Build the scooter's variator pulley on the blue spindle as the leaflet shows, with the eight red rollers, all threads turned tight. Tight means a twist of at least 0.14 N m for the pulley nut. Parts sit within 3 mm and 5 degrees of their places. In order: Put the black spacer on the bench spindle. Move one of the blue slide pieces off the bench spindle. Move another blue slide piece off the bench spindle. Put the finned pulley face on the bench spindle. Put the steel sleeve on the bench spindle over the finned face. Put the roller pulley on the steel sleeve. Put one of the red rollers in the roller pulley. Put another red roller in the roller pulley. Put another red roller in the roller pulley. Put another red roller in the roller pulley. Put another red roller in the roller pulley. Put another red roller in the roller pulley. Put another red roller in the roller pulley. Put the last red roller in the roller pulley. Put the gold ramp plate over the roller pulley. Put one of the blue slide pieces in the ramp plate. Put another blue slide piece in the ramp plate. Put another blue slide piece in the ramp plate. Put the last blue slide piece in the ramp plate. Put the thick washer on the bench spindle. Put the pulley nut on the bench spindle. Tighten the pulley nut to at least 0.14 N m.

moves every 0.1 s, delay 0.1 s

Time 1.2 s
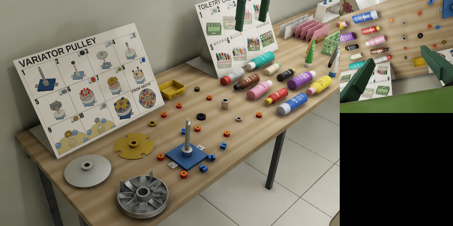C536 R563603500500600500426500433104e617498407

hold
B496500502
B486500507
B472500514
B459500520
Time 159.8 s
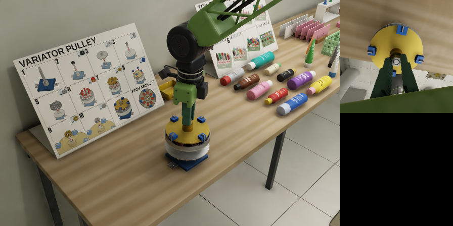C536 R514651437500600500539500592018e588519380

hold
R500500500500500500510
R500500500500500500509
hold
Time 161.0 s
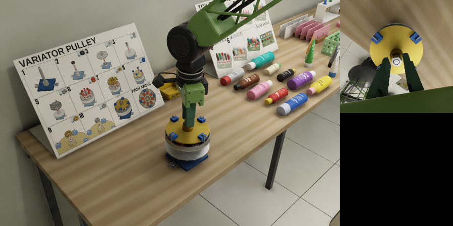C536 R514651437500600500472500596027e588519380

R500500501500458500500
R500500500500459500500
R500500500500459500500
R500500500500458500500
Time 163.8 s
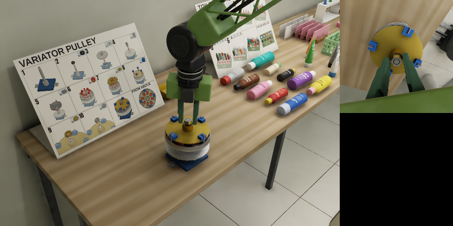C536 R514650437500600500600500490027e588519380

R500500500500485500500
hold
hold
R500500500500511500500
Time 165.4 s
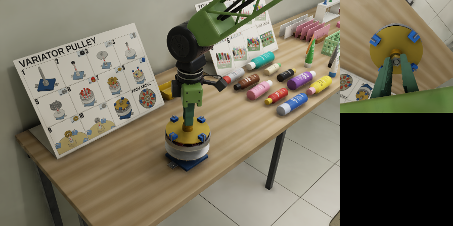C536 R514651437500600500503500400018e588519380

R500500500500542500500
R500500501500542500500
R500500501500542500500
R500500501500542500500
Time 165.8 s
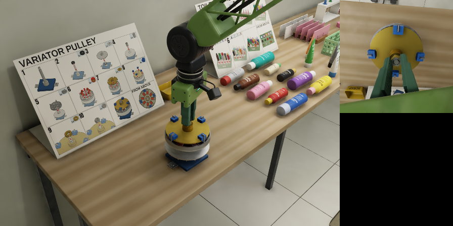C536 R514651437500600500444500417018e588519380

R500500501500542500500
R500500501500542500500
R500500501500542500500
R500500501500542500500
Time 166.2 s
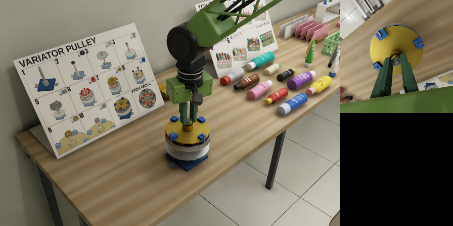C536 R514651437500600500406500465018e588519380

R500500501500542500500
R500500501500542500500
R500500500500541500500
R500500500500541500500
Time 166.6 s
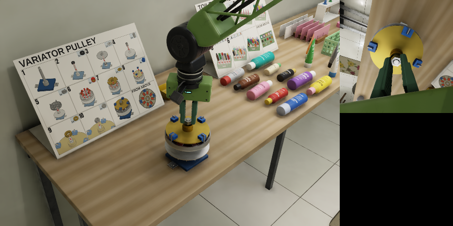C536 R514651437500600500404500526018e588519380

R500500500500542500500
R500500501500542500500
R500500501500542500500
R500500500500542500500
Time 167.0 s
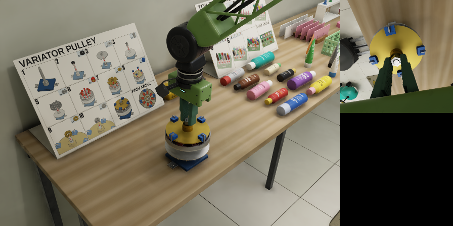C536 R514651437500600500436500577018e588519380

R500500500500542500500
R500500500500542500500
R500500500500542500500
R500500500500542500500
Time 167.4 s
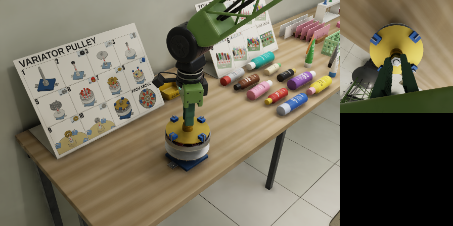C536 R514651437500600500493500600018e588519380

R500500500500541500500
R500500500500528500500
hold
R500500500500502500500
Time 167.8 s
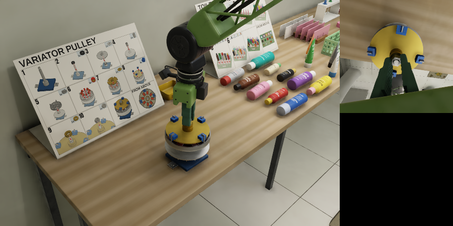C536 R514651437500600500540500592018e588519380

hold
R500500500500500500510
R500500500500500500509
hold
hold
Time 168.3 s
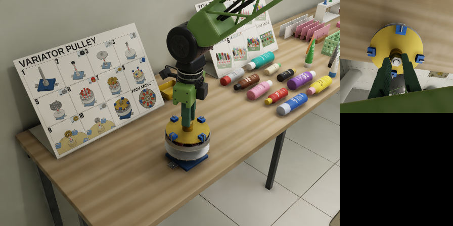C536 R514651437500600500541500591027e588519380

R500500500500499500500
R500500500500486500500
R500500500500469500500
R500500500500460500500
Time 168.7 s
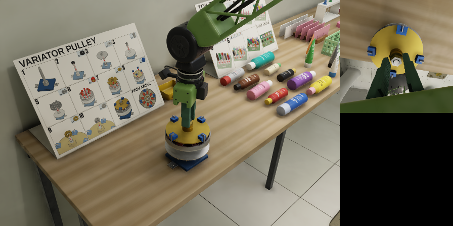C536 R514651437500600500533500594027e588519380

R500500500500459500500
R500500500500459500500
R500500501500458500500
R500500501500458500500
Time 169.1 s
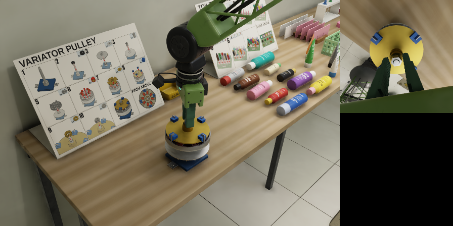C536 R514651437500600500474500597027e588519380

R500500500500458500500
R500500500500458500500
R500500500500458500500
R500500500500458500500
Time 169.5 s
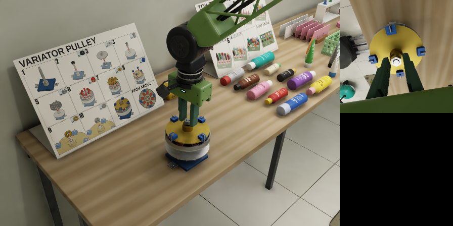C536 R514651437500600500423500564027e588519380

R500500500500458500500
R500500500500458500500
R500500500500459500500
R500500500500459500500
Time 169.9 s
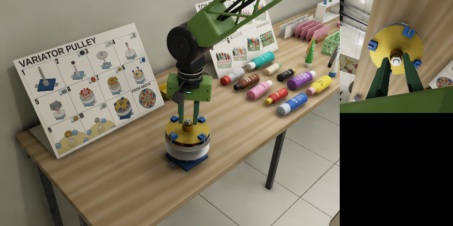C536 R514651437500600500400500507027e588519380

R500500500500458500500
R500500500500458500500
R500500500500458500500
R500500500500458500500
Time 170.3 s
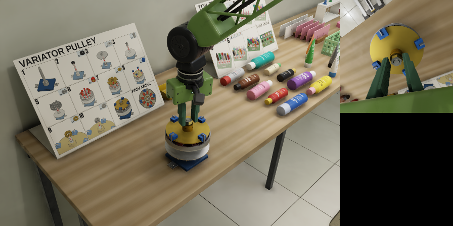C536 R514651437500600500415500448027e588519380

R499500500500458500500
R500500500500458500500
R500500500500458500500
R500500500500459500500
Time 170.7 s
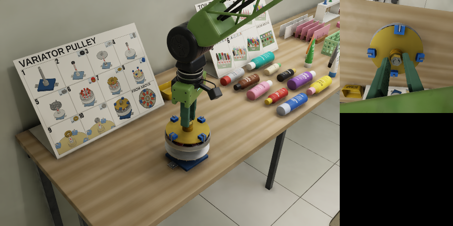C536 R514651437500600500461500408027e588519380

R500500500500459500500
R500500500500458500500
R500500500500458500500
R500500500500458500500
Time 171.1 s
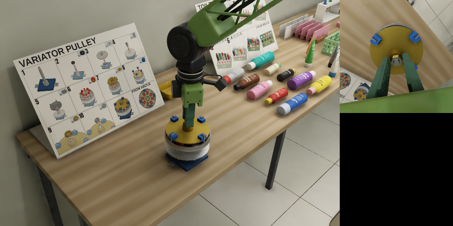C536 R514651437500600500522500402027e588519380

R500500500501458500500
R500500500501458500500
R500500499500458500500
R500500500500458500500
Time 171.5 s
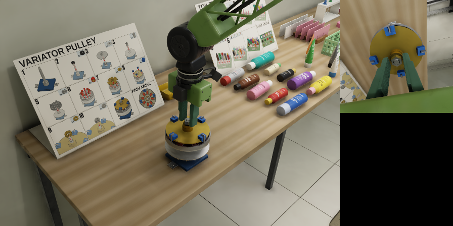C536 R514651437500600500575500433027e588519380

R500500500500459500500
R500500500500459500500
R500500500500461500482
R500500500500475500500
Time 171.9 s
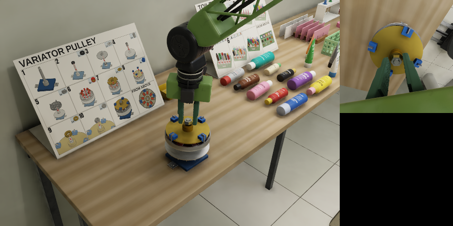C536 R514651437500600500599500489027e588519380

hold
R500500500
R500500500500503500500
R500500500500517500500
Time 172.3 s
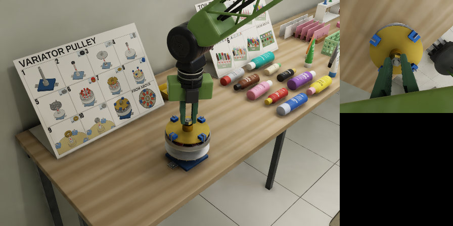C536 R514651437500600500599500511018e588519380

R500500500500533500500
R500500500500541500500
R500500500500542500500
R500500500500541500500
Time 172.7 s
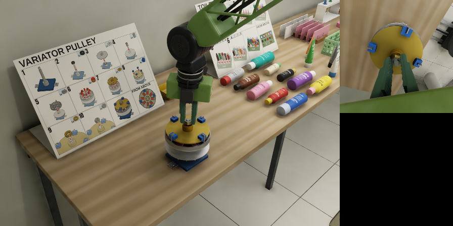C536 R514651437500600500596500471018e588519380

R500500500500541500500
R500500500500542500500
R500500500500542500500
R500500500500542500500
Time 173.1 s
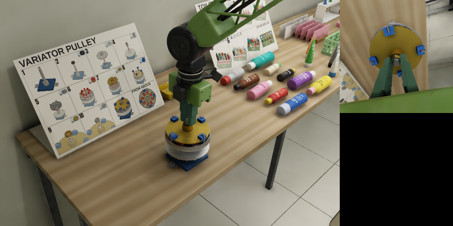C536 R514651437500600500561500421018e588519380

R500500500500542500500
R500500500500542500500
R500500501500542500500
R500500501500542500500
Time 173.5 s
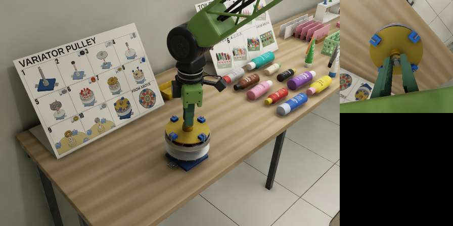C536 R514651437500600500504500400018e588519380

R500500501500542500500
R500500500500542500500
R500500501500542500500
R500500501500542500500
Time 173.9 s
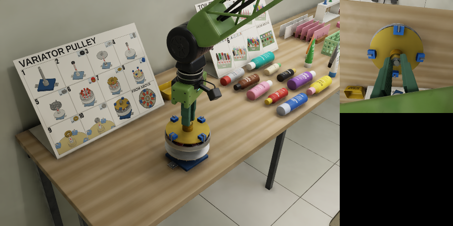C536 R514651437500600500445500416018e588519380

R500500501500542500500
R500500501500541500500
R500500501500541500500
R500500501500542500500
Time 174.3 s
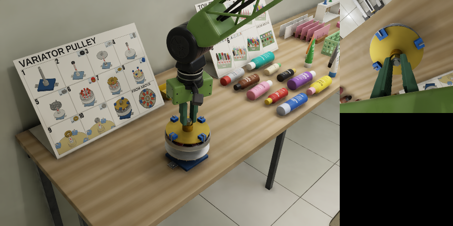C536 R514651437500600500407500464018e588519380

R500500501500542500500
R500500501500542500500
R500500501500542500500
R500500501500542500500
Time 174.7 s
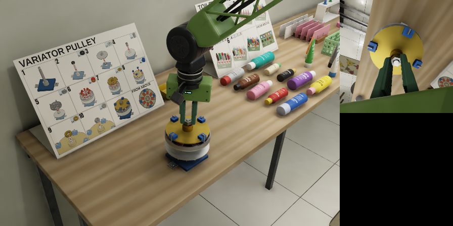C536 R514651437500600500403500524018e588519380

R500500501500542500500
R501500501500542500500
R501500500500542500500
R501500500500542500500
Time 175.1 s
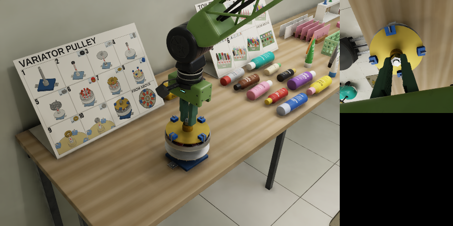C536 R514651437500600500435500576018e588519380

R500500500500542500500
R501500500500542500500
R501500500500542500500
R501500500500542500500
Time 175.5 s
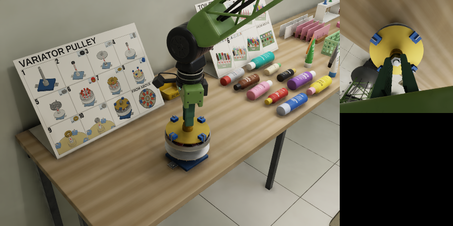C536 R514651437500600500492500600018e588519380

R501500500500536500500
R501500500500521500500
hold
hold
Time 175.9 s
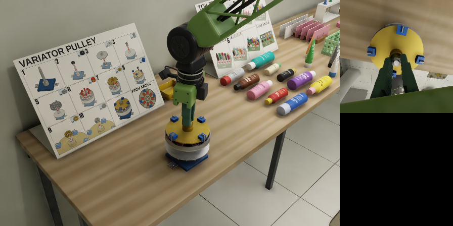C536 R514651437500600500540500592018e588519380

R501500500500500500510
R501500500500500500509
hold
hold
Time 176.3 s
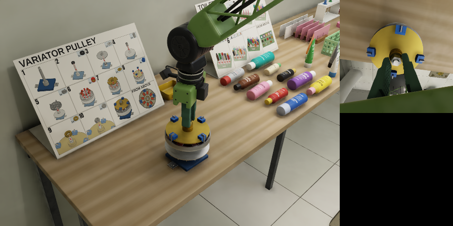C536 R515651437500600500541500591027e588519380

R500500500500499500500
R500500500500487500500
R500500500500471500500
R500500500500461500500
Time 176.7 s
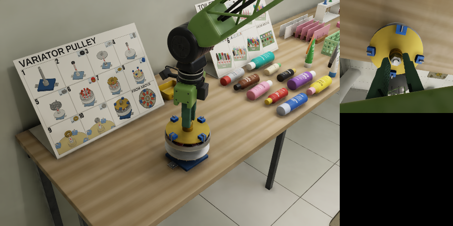C536 R515651437500600500534500594027e588519380

R500500500500458500500
R500500500500458500500
R500500500500458500500
R500500500500458500500
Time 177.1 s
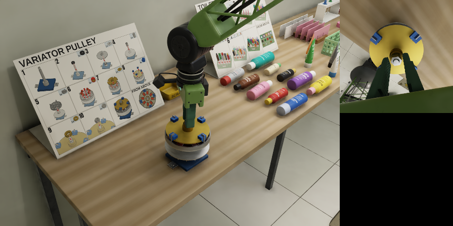C536 R515651437500600500475500597027e588519380

R500500500500459500500
R499500501500459500500
R499500501500458500500
R500500500500458500500
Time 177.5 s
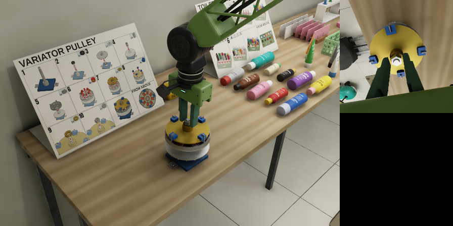C536 R515651437500600500424500565027e588519380

R500500500500458500500
R500500500500458500500
R500500500500458500500
R500500500500458500500
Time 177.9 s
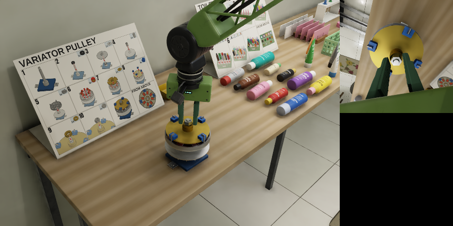C536 R514651437500600500400500508027e588519380

R500500500500458500500
R500500500500459500500
R500499500500459500500
R500500500500458500500
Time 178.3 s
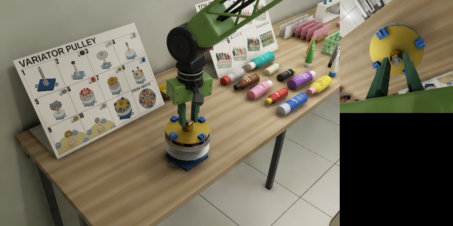C536 R514651437500600500414500449027e588519380

R500501500500458500500
R500500500500458500500
R500500500500458500500
R500500500500458500500
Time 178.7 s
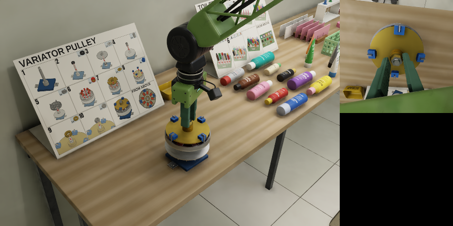C536 R514651437500600500460500409027e588519380

R500500500500458500500
R500500500500458500500
R500500499500459500500
R500500499500459500500
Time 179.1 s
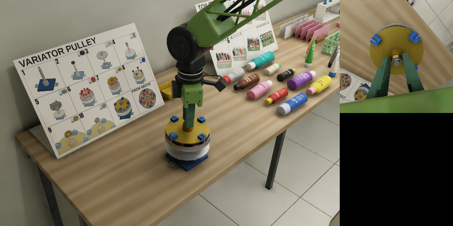C536 R514651437500600500521500402027e588519380

R500500500500458500500
R500500500500458500500
R500500500500458500500
R500500500500458500500
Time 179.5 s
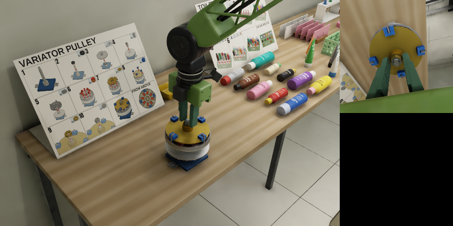C536 R514651437500600500573500432027e588519380

R500500500500458500500
R500500500500458500500
R500500500500460500482
R500500500500474500500
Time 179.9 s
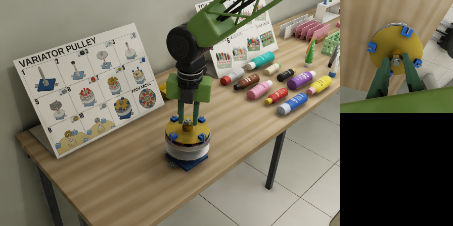C536 R514651437500600500599500488027e588519380

hold
hold
R500500500500502500500
R500500500500515500500
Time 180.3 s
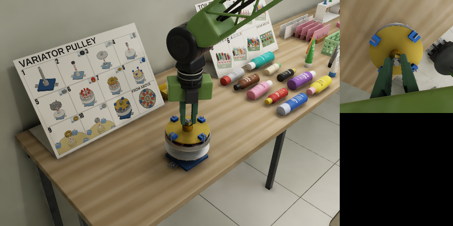C536 R514651437500600500599500511018e588519380

R500500500500531500500
R500500500500539500500
R500500500500540500500
R500500500500541500500
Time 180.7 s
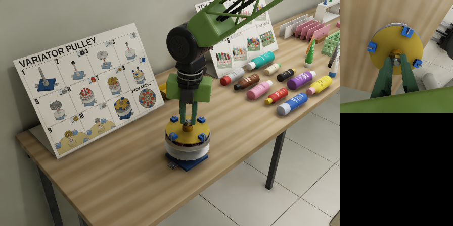C536 R514651437500600500596500474018e588519380

R500500500500541500500
R500500500500541500500
R500500500500541500500
R500500500500540500500
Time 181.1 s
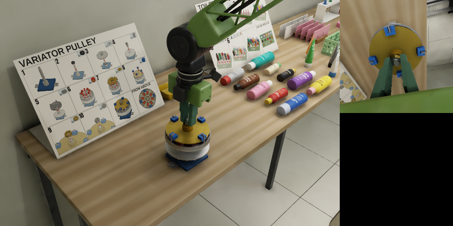C536 R514651437500600500564500424018e588519380

R500500500500540500500
R500500500500541500500
R500500501500541500500
R500500501500541500500
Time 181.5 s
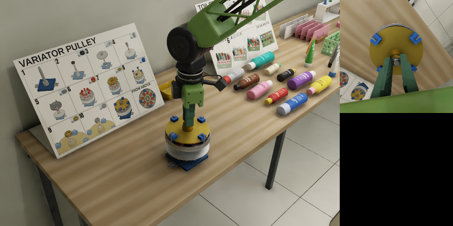C536 R514651437500600500510500400018e588519380

R500500501500541500500
R500500501500541500500
R500500501500540500500
R500500501500540500500
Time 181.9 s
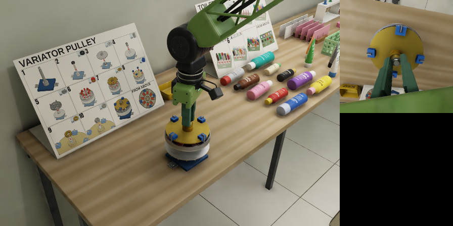C536 R514651437500600500451500413018e588519380

R500500501500541500500
R500500501500541500500
R500500501500541500500
R500500501500541500500
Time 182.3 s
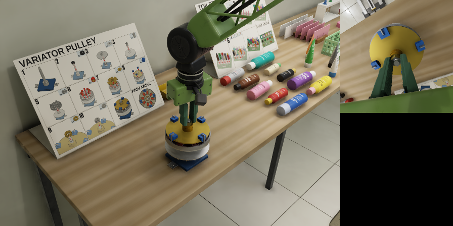C536 R514651437500600500411500455018e588519380

R500500501500541500500
R500500501500540500500
R501500501500540500500
R501500501500541500500
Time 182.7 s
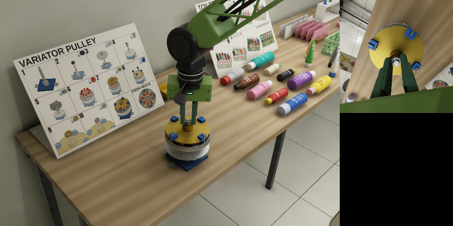C536 R514651437500600500401500514018e588519380

R501500501500540500500
R501500501500526500500
R500500500500511500500
R500500500
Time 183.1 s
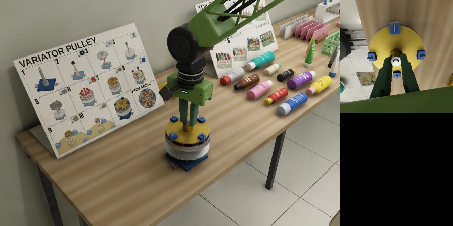C536 R515651437500600500420500560020e588519381

hold
R500500500500501500513
hold
hold
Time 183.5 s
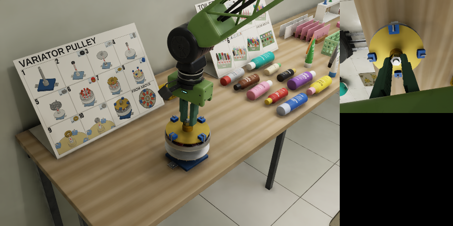C536 R515651437500600500421500562021e588519381

hold
R500499500500500500527
R500492500
R500482500
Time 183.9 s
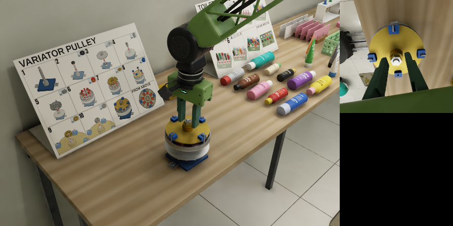C536 R515651437500600500422500562040e588519380

R500467500
R500456500
R500454500
R500461500
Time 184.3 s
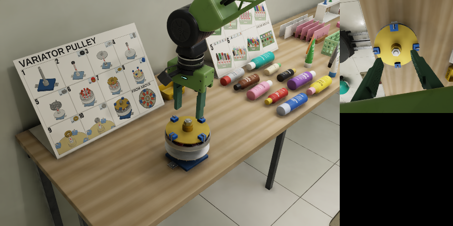C536 R514639437500600500422500562060e592514377

R500472500
R500482500
R500492500
hold
